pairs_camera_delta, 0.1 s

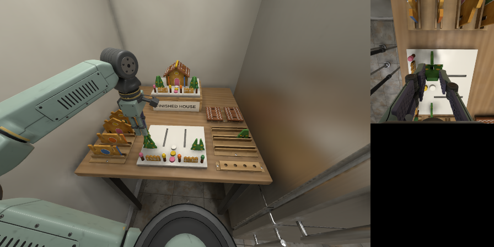R -171 19 496, 1 73 69, 4 -69 73, 26. Base. Head 0 43. Camera 503, 0 -73 -68

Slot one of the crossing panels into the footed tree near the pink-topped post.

position x=+0 y=+9 z=+8 grip=-6 | base forward=+0 left=+0 turn_left=+0.0
